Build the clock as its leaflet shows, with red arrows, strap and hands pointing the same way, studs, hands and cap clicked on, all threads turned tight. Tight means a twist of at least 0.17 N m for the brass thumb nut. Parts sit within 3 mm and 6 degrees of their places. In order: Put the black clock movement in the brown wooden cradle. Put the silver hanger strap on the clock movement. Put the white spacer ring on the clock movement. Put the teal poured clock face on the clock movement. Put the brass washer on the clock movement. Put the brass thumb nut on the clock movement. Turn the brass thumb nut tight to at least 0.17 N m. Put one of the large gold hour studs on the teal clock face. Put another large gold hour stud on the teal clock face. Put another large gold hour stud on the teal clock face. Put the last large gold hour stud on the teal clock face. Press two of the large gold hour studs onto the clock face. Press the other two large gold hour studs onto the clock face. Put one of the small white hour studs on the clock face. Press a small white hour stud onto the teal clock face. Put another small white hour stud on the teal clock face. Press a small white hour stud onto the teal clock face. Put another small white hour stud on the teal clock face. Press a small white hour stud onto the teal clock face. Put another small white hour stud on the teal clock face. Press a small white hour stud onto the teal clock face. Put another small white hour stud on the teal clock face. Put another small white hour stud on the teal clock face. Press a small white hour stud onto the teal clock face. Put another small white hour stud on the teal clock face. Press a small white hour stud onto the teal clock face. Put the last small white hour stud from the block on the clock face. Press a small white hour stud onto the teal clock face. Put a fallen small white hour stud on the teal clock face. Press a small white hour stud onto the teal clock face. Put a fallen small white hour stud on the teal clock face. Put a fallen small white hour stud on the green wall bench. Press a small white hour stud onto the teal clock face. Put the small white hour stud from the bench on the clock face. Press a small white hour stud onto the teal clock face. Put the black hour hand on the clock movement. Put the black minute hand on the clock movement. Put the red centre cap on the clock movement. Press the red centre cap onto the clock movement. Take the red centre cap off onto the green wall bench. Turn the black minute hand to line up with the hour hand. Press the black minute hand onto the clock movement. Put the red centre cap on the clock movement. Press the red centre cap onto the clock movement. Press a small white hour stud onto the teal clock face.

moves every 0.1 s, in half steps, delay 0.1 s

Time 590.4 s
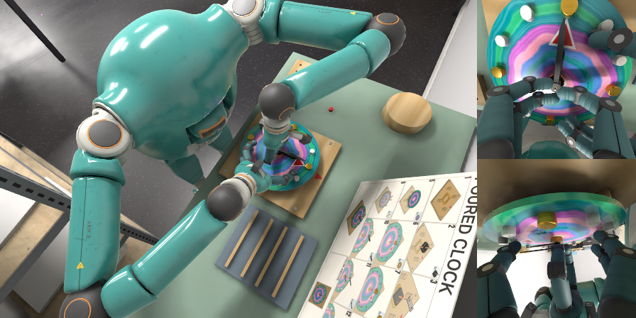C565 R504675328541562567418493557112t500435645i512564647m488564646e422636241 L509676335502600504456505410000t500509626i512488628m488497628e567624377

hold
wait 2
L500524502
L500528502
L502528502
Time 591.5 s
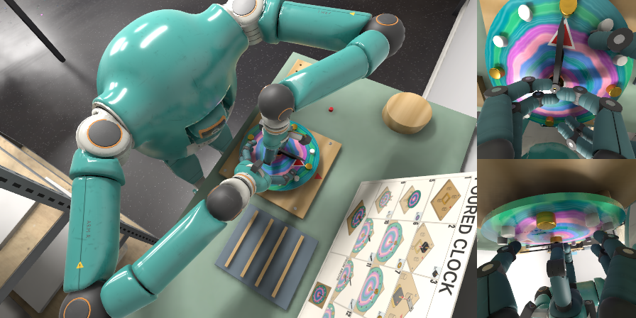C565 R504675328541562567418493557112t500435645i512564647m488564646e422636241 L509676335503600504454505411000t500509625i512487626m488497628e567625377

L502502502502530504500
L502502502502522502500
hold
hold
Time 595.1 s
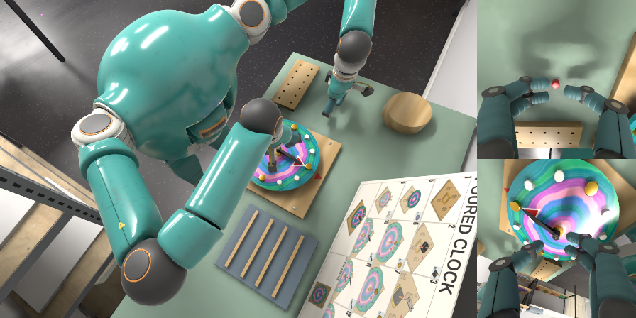C565 R508666333514596523402516493032t500472645i512522647m488520646e459612256 L553685374500600500447500415019t500519629i512483631m488483630e563617448

R506498508480476506500t500504500i500495500m500496500
R506498510480476508500t500504500i500495500m500496500
R506500510480476508500t500504500i500495500m500496500
R506504508482476508500t500504500i500495500m500496500
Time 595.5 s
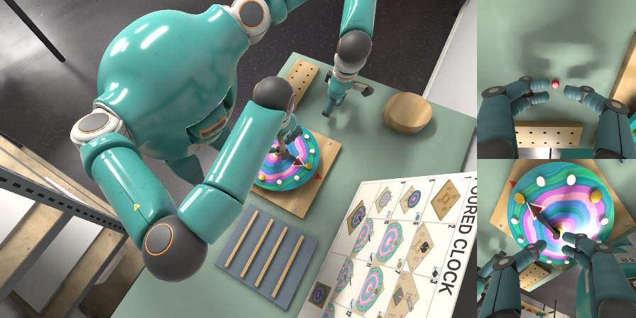C565 R509665334505599509404507473022t500476645i512516647m488515646e468608264 L553685374500600500447500415019t500519629i512483631m488483630e563617448

R502512504488484506500t500504500i500495500m500496500
R500516502t500504500i500495500m500495500
R500512500498498502500t500504500i500495500m500495500
Rt500504500i500495500m500495500e500494502
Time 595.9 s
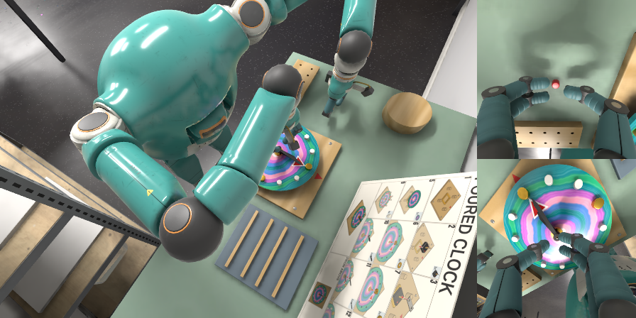C565 R510667335500600500408500462012t500481645i512511647m488510646e472607270 L553685374500600500447500415019t500519629i512483631m488483630e563617448

Rt500504500i500495500m500495500
Rt500504500 L500500500
Rt500504500
Rt500504500
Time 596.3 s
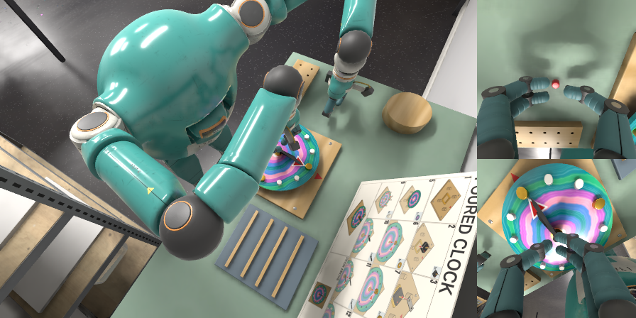C565 R510668335499600500408499461002t500486645i512505647m488505647e473606270 L553685374500600500447500415019t500519629i512483631m488483630e563617448

Rt500504500
Rt500504500
Rt500504500
R500506498t500504500
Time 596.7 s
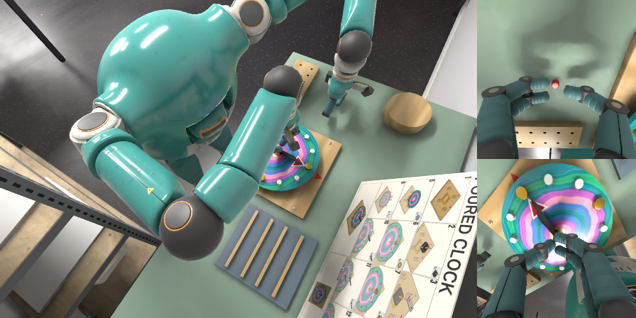C565 R510668335499600500408499461000t500491645i512504647m488504646e473606270 L553685374500600500447500415019t500519629i512483631m488483630e563617448

R500512498t500507497i500493497m500494497
R498514498t500519489i500484492m500484492
R500512500t500529479i500475485m500475485
R500510500t500524484i500480488m500480488
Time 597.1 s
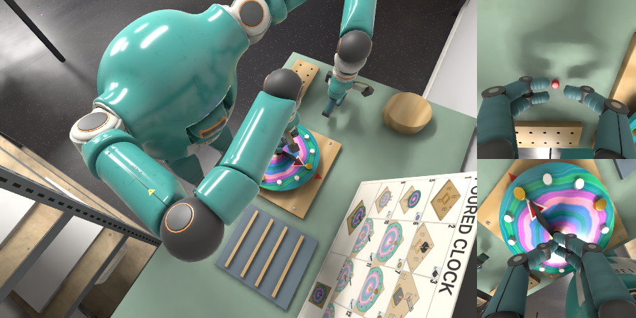C565 R510670335499600500408499461000t500495644i512502646m488502645e473607270 L553685374500600500447500415019t500519629i512483631m488483630e563617448

R498510500t500517490i500486492m500486492
R498508500500500500500t500508496i500493497m500493497
Rt500502499i500498499m500498499
R498508498500494500500t500505497i500495497m500495497
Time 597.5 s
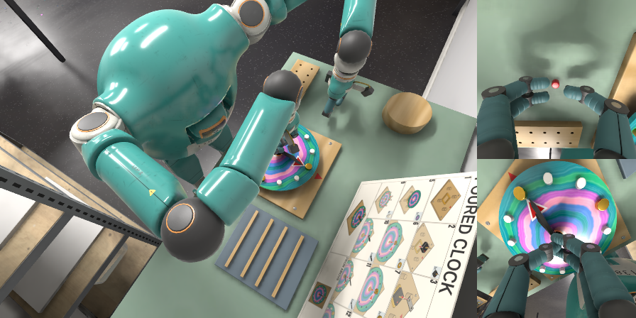C565 R510670335500600500408500461000t500499642i512500645m488500645e473608270 L553685374500600500447500415019t500519629i512483631m488483630e563617448

R498508498500488500500t500515489i500486491m500486491
R498508500500486500500t500524480i500478485m500478485
R498508500500486502500t500522482i500480487m500481487
Rt500516489i500485492m500485492
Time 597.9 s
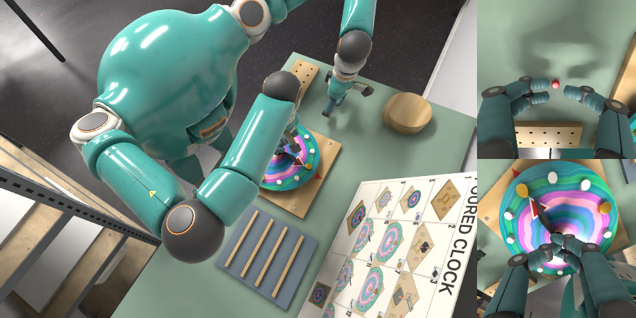C565 R510671335501600500411501454000t500500640i512498643m488498643e473608269 L553685374500600500447500415019t500519629i512483631m488483630e563617448

Rt500509493i500491496m500491496
Rt500504497i500495499m500496499
Rt500499500i500501501m500501501
Rt500493503i500506503m500506503
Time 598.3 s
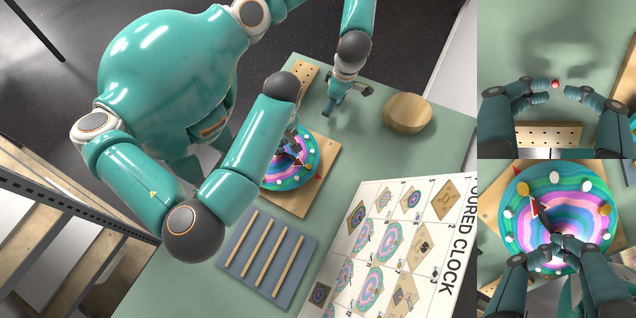C565 R510671335500600500412500452000t500498640i512499644m488499644e473609269 L553685374500600500447500415019t500519629i512483631m488483630e563617448

Rt500492503i500507503m500507503
R500502500t500492503
R500490500500498500500t500489503i500509502m500510503
R500478500500496500500t500486503i500514502m500515503
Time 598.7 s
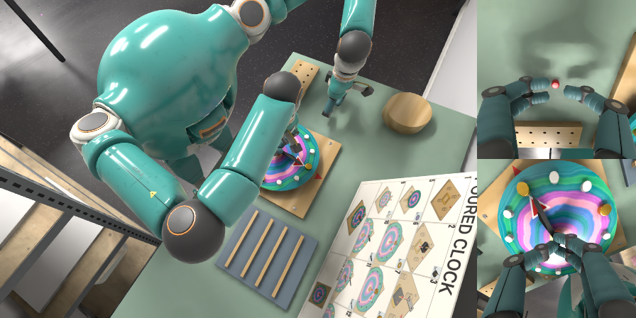C565 R510670335500600500412500452000t500492642i512504646m488504646e473609269 L553685374500600500447500415019t500519629i512483631m488483630e563617448

R500478504500478500500t500487502i500516501m500516501
R502486508500458498500
R502494510500448498500t500496501
R504498510500442498500i500502500m500502500
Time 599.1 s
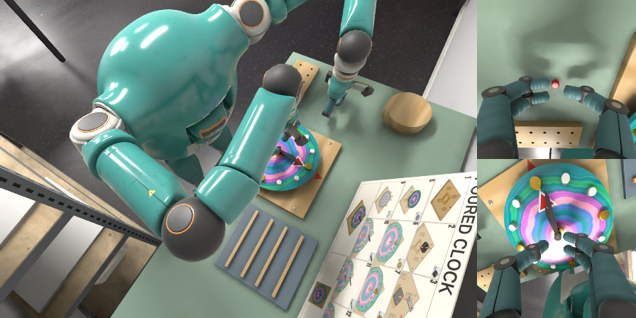C565 R510667336500600500424500435024t500479644i512519648m488519648e473608270 L553685374500600500447500415019t500519629i512483631m488483630e563617448

R504502510500440500500t500500501
R502502512498442500500t500501500i500499499m500499499
R502504510500450498500t500501500
R500506508500462498500t500501500
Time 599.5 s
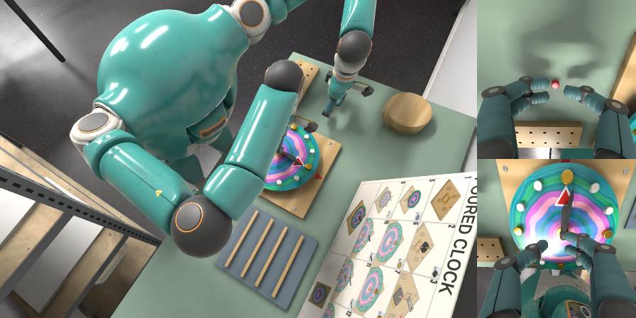C565 R511667338500600500459500409024t500478645i512520647m488520647e475610272 L553685374500600500447500415019t500519629i512483631m488483630e563617448

R500504504500478500500
Rt500501501m500499500
Rt500501501i500499500
hold
hold
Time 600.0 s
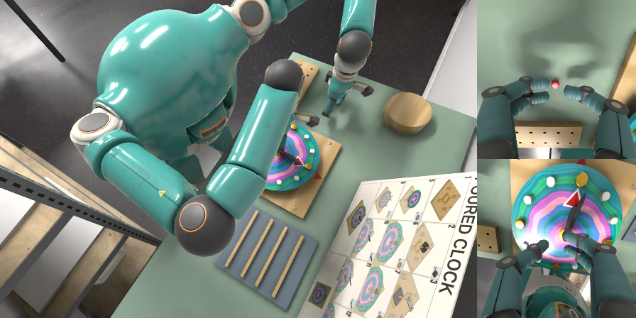C565 R511667339500600500472500404022t500480646i512519647m488519647e476612272 L553685374500600500447500415019t500519629i512483631m488483630e563617448

hold
R500508500
R502514500
R502514500
R500510500
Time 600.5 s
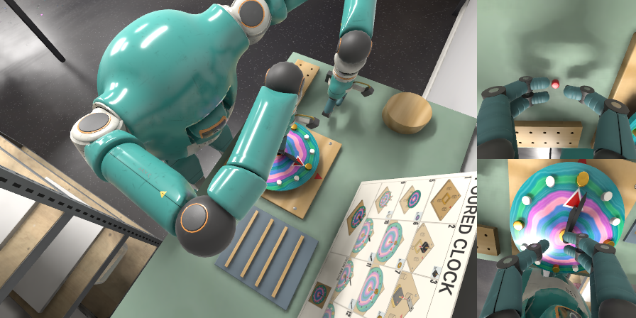C565 R511669339500600500471500404021t500480646i512519647m488519647e476613272 L553685374500600500447500415019t500519629i512483631m488483630e563617448

R500510500
R500508500
R500506500
R500506500500498500500
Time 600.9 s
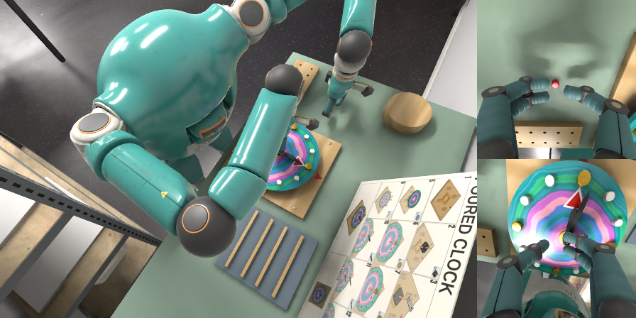C565 R511671339500600500471500404020t500480646i512518646m488517646e476614272 L553685374500600500447500415019t500519629i512483631m488483630e563617448

R498506500500492500500
R498506500500486500500i500502501m500502501
R498506500500482500500m500503501
R498504500500482500500
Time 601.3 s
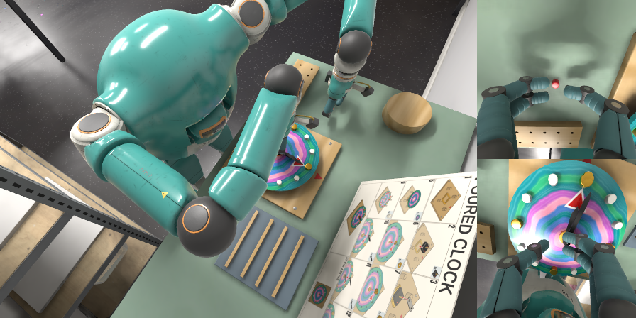C565 R511671339500600500478500402020t500480646i512517646m488517646e477614272 L553685374500600500447500415019t500519629i512483631m488483630e563617448

R498504500502488500500
Ri500503501m500504502
hold
R500506500500500500500
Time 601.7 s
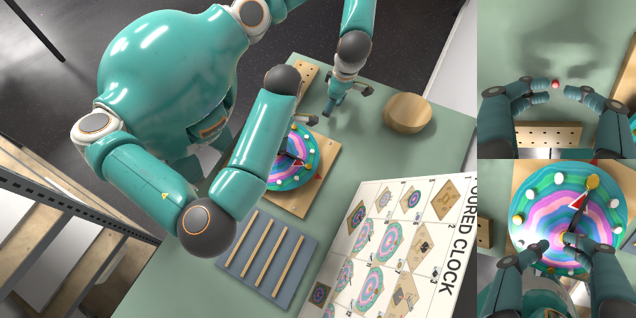C565 R510671339500600501485501401021t500480646i512518646m488518646e476614272 L553685374500600500447500415019t500519629i512483631m488483630e563617448

hold
hold
R500514498
R500522498e500502500
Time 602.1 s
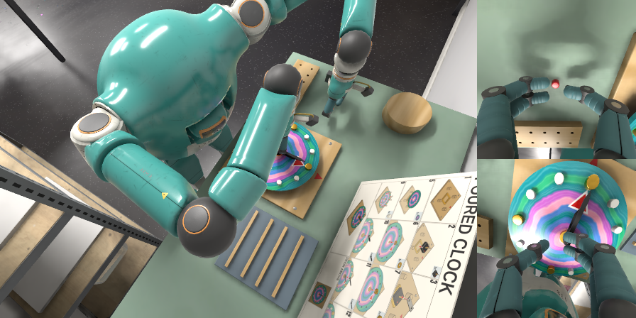C565 R510671339500600500485500401021t500480646i512518646m488518646e477614272 L553685374500600500447500415019t500519629i512483631m488483630e563617448

R500526500e500506498
R500530500i500504502m500505503e502516498
Rm500505503
Ri500505503
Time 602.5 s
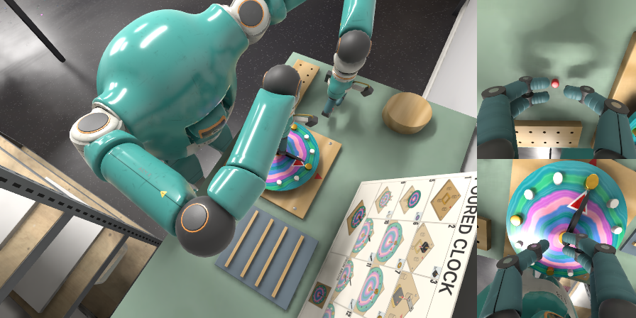C565 R510671339501600499485499401019t500480646i512517645m488516645e476613272 L553685374500600500447500415019t500519629i512483631m488483630e563617448

Rm500507504
Ri500506503
Ri500507504
Rm500508505
hold
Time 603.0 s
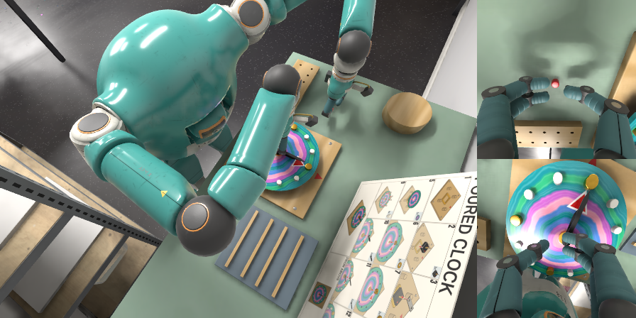C565 R510671339501600499485499401019t500480646i512517645m488517645e477613272 L553685374500600500447500415019t500519629i512483631m488483630e563617448

Ri500508504m500509505
R500526500
R500508500i500508504 Lt500497499i500503499m500502500
R498486498m500509505 Lt500498500i500501500
R494460490502502500500i500507503 Lt500496498i500504498m500503499
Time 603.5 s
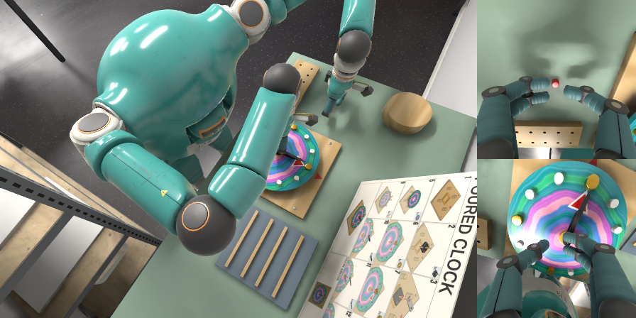C565 R510671339500600499485499401021t500480646i512518647m488518647e477613272 L553685374500600500447500415018t500518629i512483631m488483630e563617448

R488440478502506500500i500501500m500501500 Lt500500501i500500501m500500501
R469456448502514500500i500496498m500495497 Li500499501
R453480421500520500500i500495497m500494496 Lm500499501
R443496405500524500500i500496498 Li500499500
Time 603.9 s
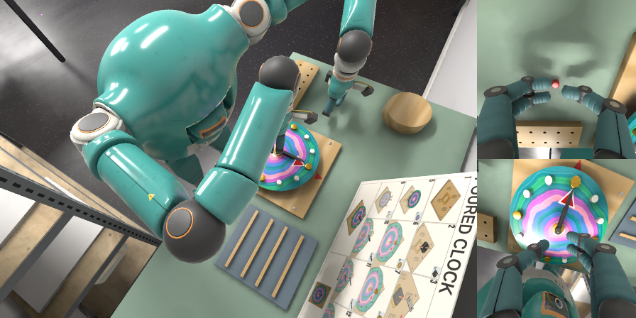C565 R507661334500600500480500402026t500480646i512523649m488523649e471609267 L553685374500600500447500415015t500516629i512485631m488484631e562617448

R443500401500524500500m500498499
R441500401500524502500e395504436
R441500403500524502500e389496448
R443500405500524502500
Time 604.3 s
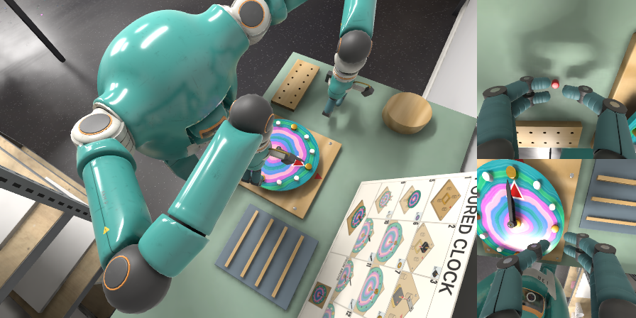C565 R494661313501600500463501407022t500480646i512519647m488519647e450610252 L553685374500600500447500415016t500517630i512484631m488484631e562617448

R443500403500524502500
R443500403498524500500
R443498403498524500500
R447498409498522502500
